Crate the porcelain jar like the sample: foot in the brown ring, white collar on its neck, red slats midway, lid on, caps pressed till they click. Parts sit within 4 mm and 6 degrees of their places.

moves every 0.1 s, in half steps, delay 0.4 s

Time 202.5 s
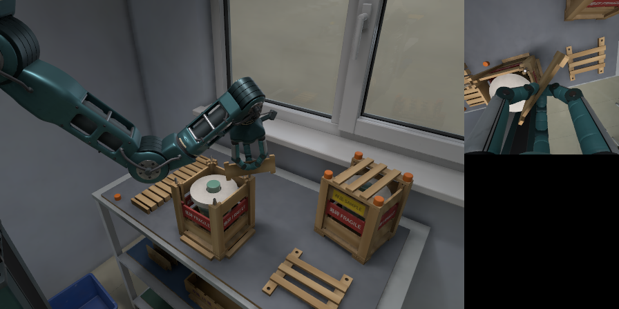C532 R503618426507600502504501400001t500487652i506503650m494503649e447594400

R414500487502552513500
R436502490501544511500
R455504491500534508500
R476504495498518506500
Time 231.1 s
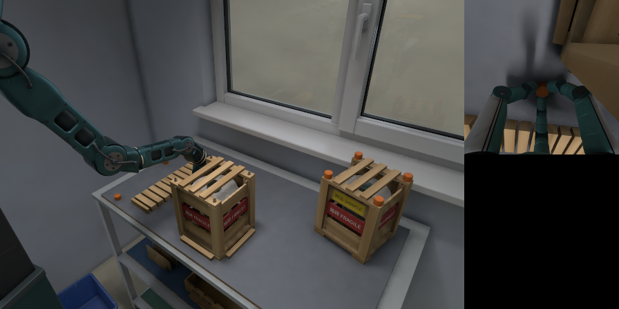C532 R469683480500600500413500450019t500483652i516509652m485509652e409606425

R495390511497518495500
R493388496501518498500
R493390481504520499500
R499394468506520502500
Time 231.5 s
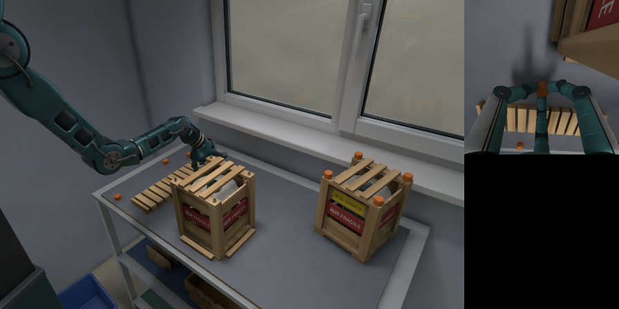C532 R469667483504600496410502457019t500483652i517510652m485509652e408606427

R505398460503518503500
R517406451503516505500
R525418445503518505500
R534444441501518504500
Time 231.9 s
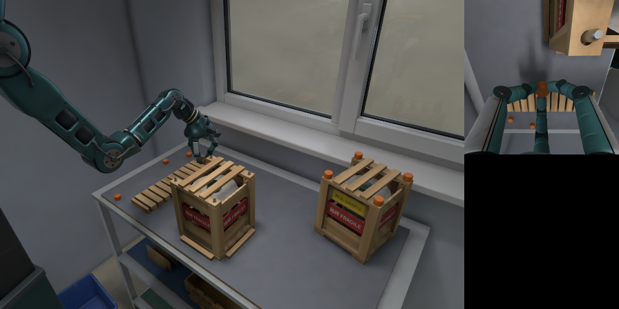C532 R467643481505600498405504469019t500483652i517510652m485509652e407606428

R538470442499516504500
R532494453499514504500
R524506467499512504500
R511508482
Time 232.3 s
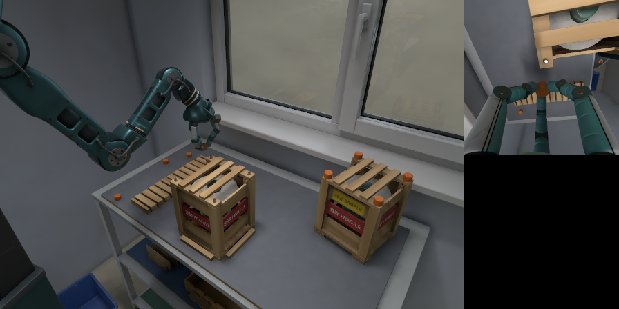C532 R471625471503600501402503482019t500483652i517510652m485509652e412604428

hold
hold
hold
R499504502501500498500
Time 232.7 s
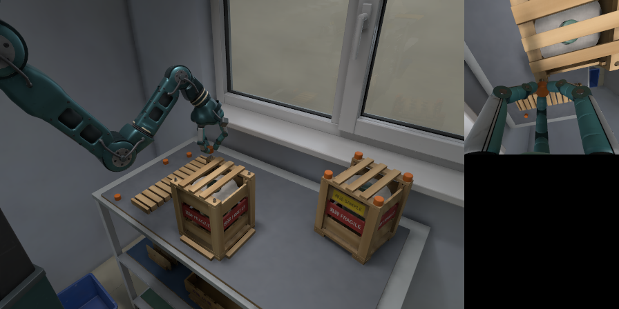C532 R477624462500600500400500491019t500483652i517510652m485509652e417603426

R499508502
R499512502
R499512502i488494494m512494494
R500512500
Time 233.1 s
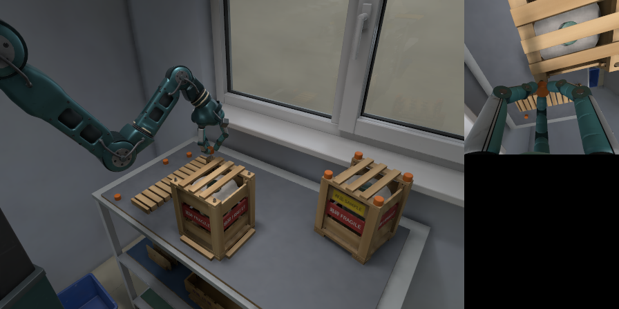C532 R477624462500600500400500491019t500483652i517510652m485509652e417603426

R500512500
hold
R500504500
hold
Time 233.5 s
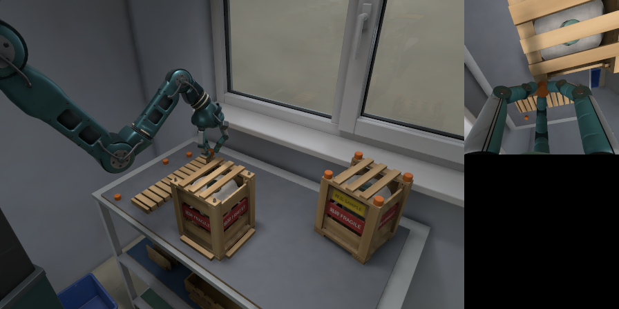C532 R477626462501600500400501491019t500483652i516510652m485509652e416604425

hold
R500506500
R500512500
R500514500
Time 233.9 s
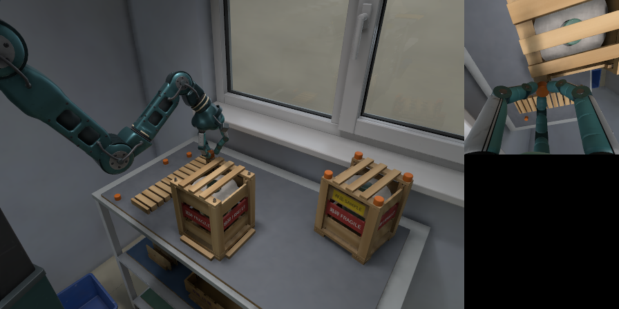C532 R477628462501600500400501491019t500483652i516510652m485509652e415604425

R500514500
R500516500
R500518500
hold
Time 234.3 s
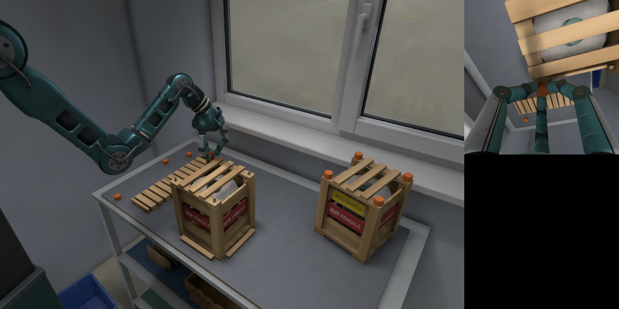C532 R477629462501600500400501491019t500483652i516509652m485509652e415604424

R500516500499500502500
hold
Rt500508497i488495495m512494494
R500514500
R500510500
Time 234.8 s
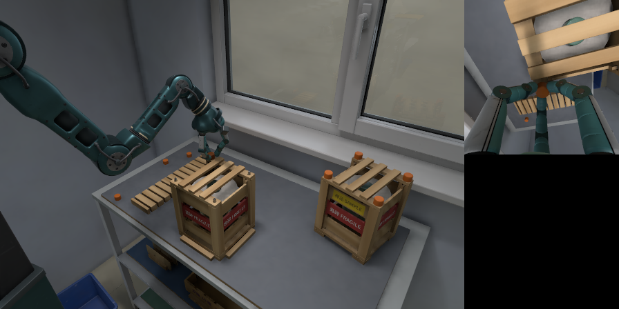C532 R477630462502600501400502491018t500484652i516509651m485508651e414605424

R500504500
R500498500
R500492500
R500492500
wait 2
R500496500t500505498i494497497m506497497
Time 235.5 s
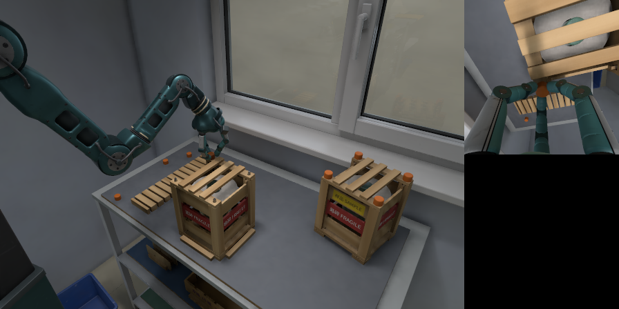C532 R477629462501600500400501491019t500483652i516510652m485508652e415605424

R500500500t500501500i500500499m501500500
Rt500499500i501501500m499500500
Rt500498500i501501500m499501500
Rt500498499i501501500m498501499
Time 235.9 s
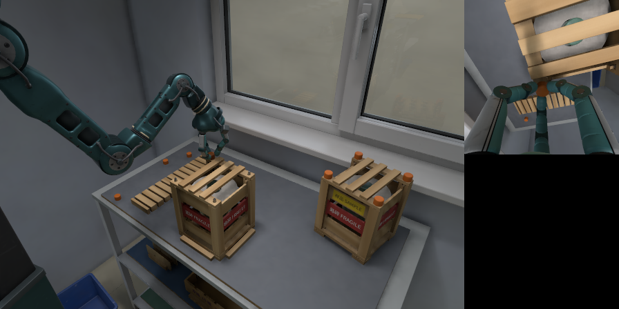C532 R477629462501600500400501491019t500483652i517510652m485509652e415605424

Rt500497500i502501500
Rt500497500i503501500m497501500
Rt500496500i502501500
R498496501m497502501
R493476508501494498500t500497500
R486456521502486499500
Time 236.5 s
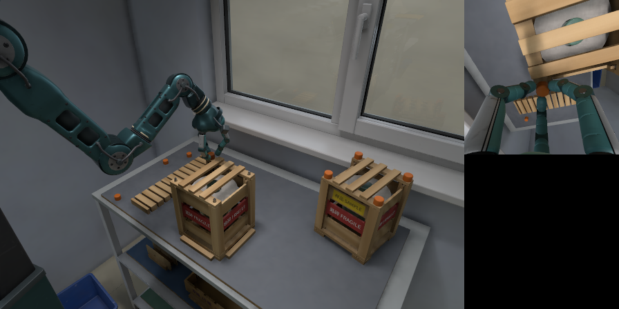C532 R477629462501600501400501491026t500479652i520511652m482510652e415604424

R463464549503472497500t500499500
R441486581503460497500
R427512600503456497500
R424530603503460497500
R425544601503462497500
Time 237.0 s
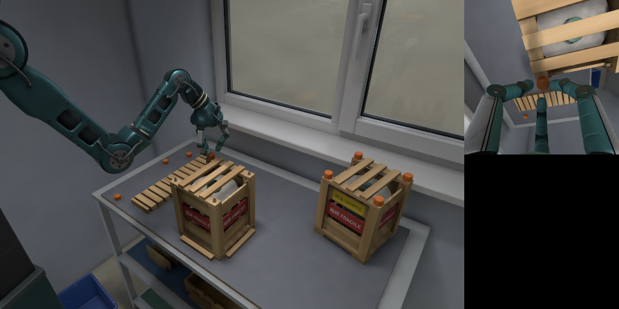C532 R475623465502600502401502485032t500475652i521512652m480512652e415604427

R426550597505464497500
R428552598505466497500
R428554598505466497500
R430556598505466497500
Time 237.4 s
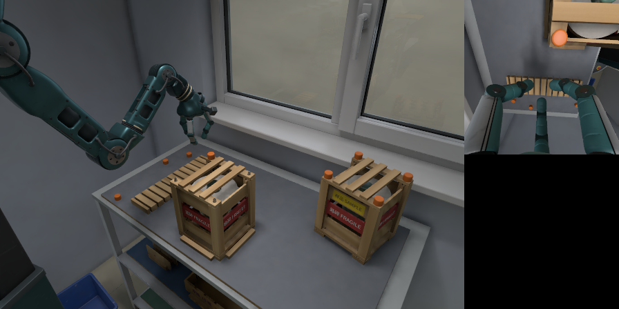C532 R462625483504600504409505459032t500475652i521512652m479512652e409604430

R428560596505466497500
R429562594505466497500
R431562592506466495500
R434564589506466495500
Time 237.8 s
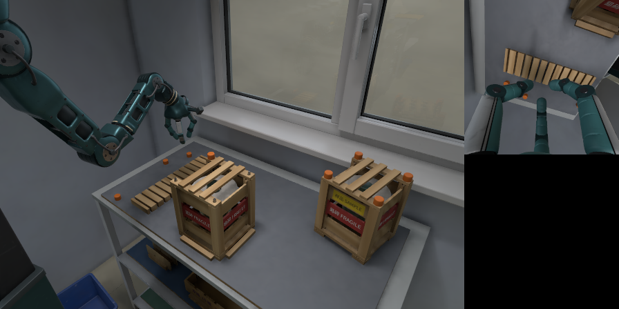C532 R447636503505600507422508438032t500475652i521512652m479512652e402605434

R438564582506466495500
R449560568505470497500
R461554553505474497500
R472544538505478497500
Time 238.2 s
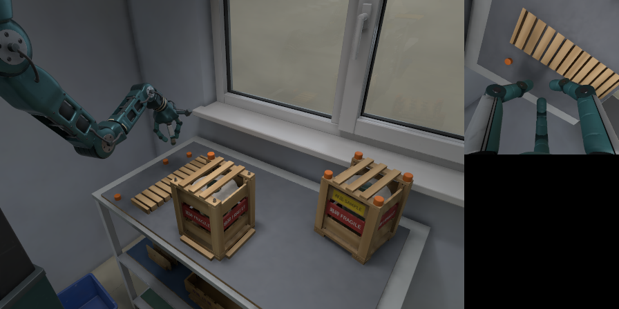C532 R432649523505599510440511421032t500475652i521512652m479512652e398602441

R483534522503484497500
R493520510
hold
hold
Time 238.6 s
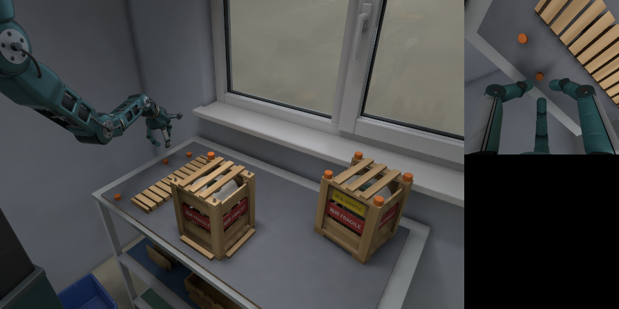C532 R421661537505599513459514410032t500475652i521512652m479512652e396596450

hold
R502504499
R502518501e501520498
R500534500e501538498
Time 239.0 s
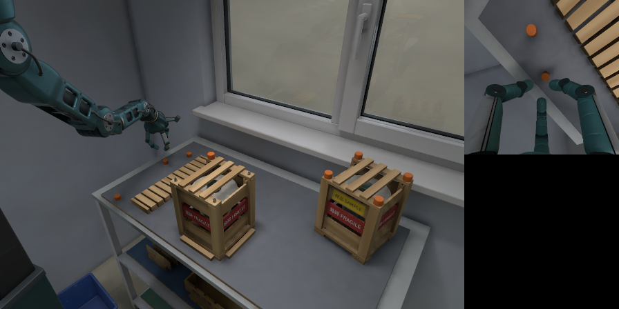C532 R418666541506599514466515407032t500475652i521512652m479512652e396594454

R500544500e499548498
R499540502e501544498
R500530500e501532498
hold
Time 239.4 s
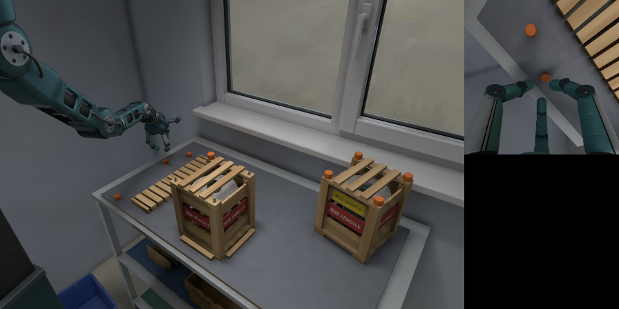C532 R418668540506599515466516407032t500475652i521512652m479512652e396595454

R500502500
hold
hold
R500520500500498500500
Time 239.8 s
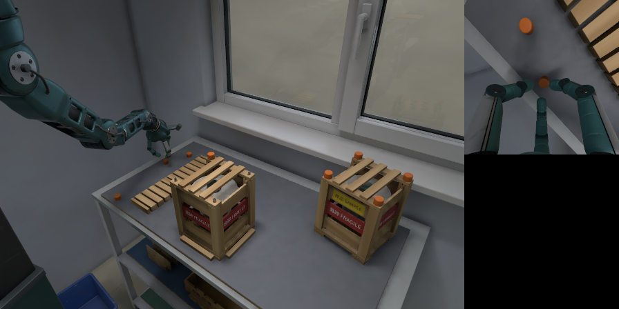C532 R418676541506599514466515407032t500475652i521512652m479512652e396604453

R500538500t500503500i498499500m502499500
R502544501t500508500i494496500m504498500
R502536501t500505500i492495500
R500522500t500505500i496498500m504497500
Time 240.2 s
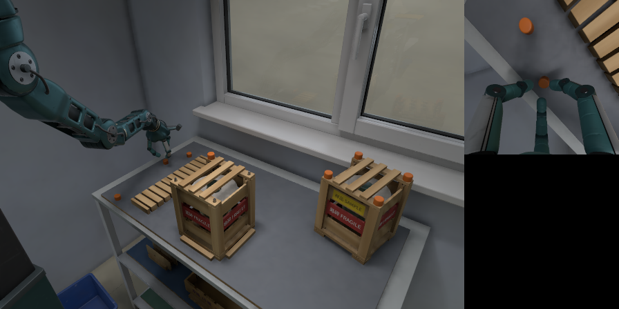C532 R418676541506599515466516407032t500475652i521512652m479512652e396604454

Rt500504500i496498500m504497500
Rt500502499i498499499m503498499
Rt500505497i492496496m507496496
Rt500509495i488493493m511493493
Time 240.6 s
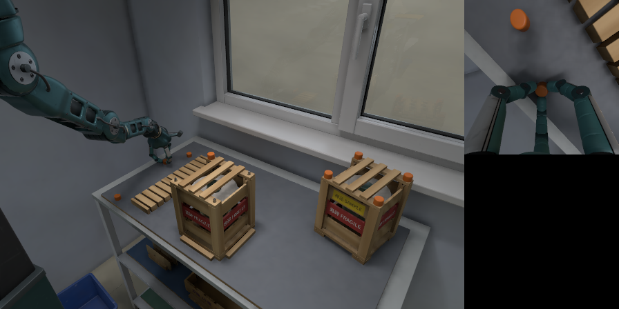C532 R419684541505599514467515407022t500481652i516509652m482510653e397599458

Rt500507497i492495496m508495496
hold
Ri492495496m508495496
R501498498t500508497i490494495m510494495
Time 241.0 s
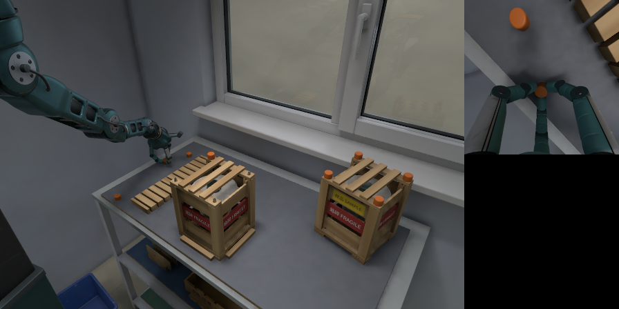C532 R418684541505599515466516407020t500482652i515508652m484509652e397598459

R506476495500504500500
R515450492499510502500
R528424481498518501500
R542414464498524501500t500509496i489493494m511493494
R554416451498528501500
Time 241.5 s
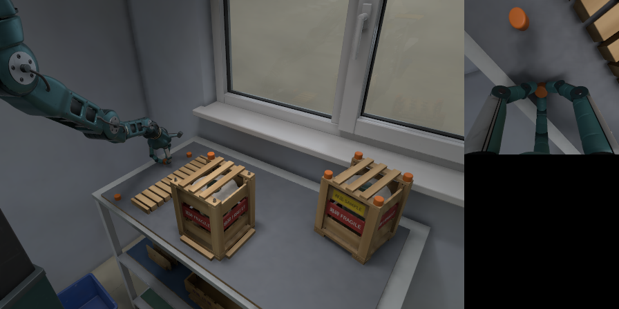C532 R418684540505599514466515407019t500482652i514508652m484509652e397599459

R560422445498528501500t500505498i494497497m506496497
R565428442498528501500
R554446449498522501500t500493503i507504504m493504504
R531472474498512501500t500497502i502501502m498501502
